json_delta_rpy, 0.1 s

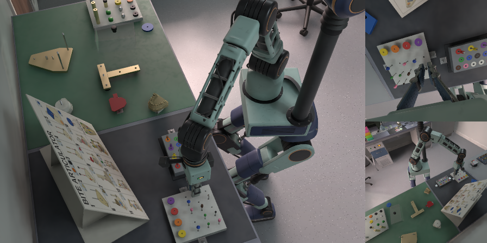R 298 426 54, 0 0 -100, 30 -95 0, 12. Base. Camera 325 976 1138, 0 -60 -80, -100 1 -1

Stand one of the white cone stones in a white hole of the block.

{"arm": {"position": {"x": 0.0, "y": 0.0, "z": -0.4}, "grip": 0.05}}
